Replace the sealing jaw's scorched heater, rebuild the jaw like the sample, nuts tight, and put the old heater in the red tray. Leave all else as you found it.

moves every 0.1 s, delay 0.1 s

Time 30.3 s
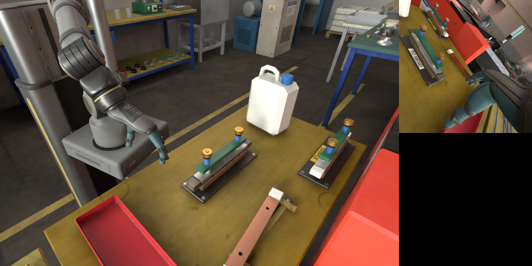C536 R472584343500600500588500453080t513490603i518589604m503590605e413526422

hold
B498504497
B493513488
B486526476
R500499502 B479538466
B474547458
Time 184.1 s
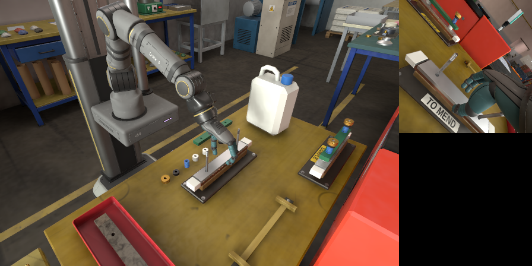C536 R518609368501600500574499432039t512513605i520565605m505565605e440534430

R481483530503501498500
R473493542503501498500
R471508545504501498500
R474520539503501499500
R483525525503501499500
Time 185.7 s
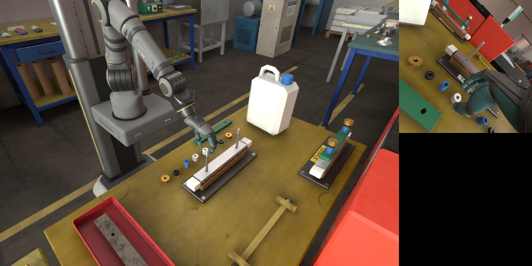C536 R506618387505600505573500431032t513517604i520563605m505562605e433528444

Rt500501500i500499500m500499500
Rt500498500i500499500
hold
hold
hold
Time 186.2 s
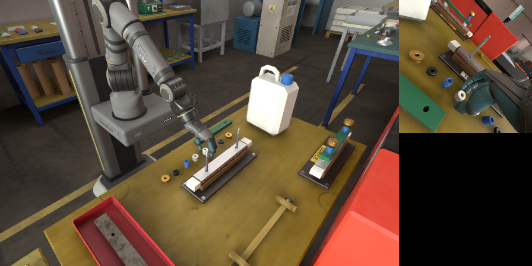C536 R506622387505600505573500431030t513518604i520561605m505561605e435529441

Rt500504500i500495500m500495500
hold
hold
Rt500503500i500495500m500495500
Rt500503500i500495500m500495500
Rt500503500i500495500m500495500
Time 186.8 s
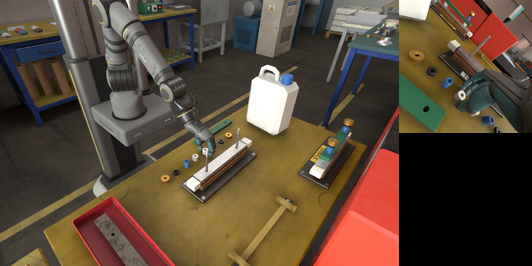C536 R506622387505600505573500431019t513523604i520555605m505555605e435529441

Rt500503500i500495500m500495500
Rt500499500i500499500m500495500
R500500500m500495500
Ri500501500m500495500
Rm500495500
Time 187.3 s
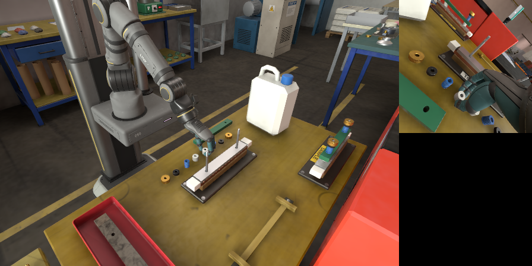C536 R506622387505600505573500431014t513522604i520552606m505548606e435529441

Rt500505499i500497499m500499499
Rt500510498i499495499m500498498
Rm500499498
R500494500i499496499m500497498
R500485499t501509498i499495498m500496498
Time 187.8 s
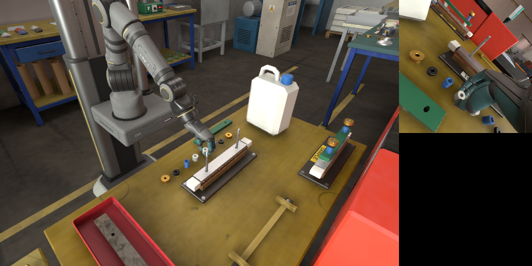C536 R506622387505600505573500431011t513525604i520551606m505547605e435529441

R504470498t501510497i499494498m500495498
R511455496
R520446494t501511497i499494498m500495498
R529443491i499493498
R536447489
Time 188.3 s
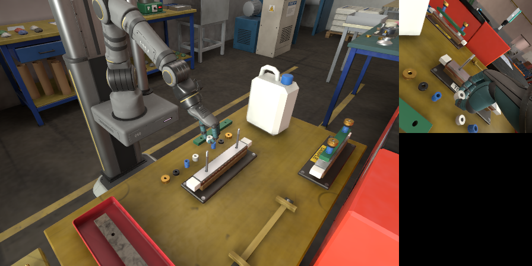C536 R510606386505600505573500431011t513525604i520551605m506546605e433527446

R542452487
R542461487
R538473487
R528488491
R516501494
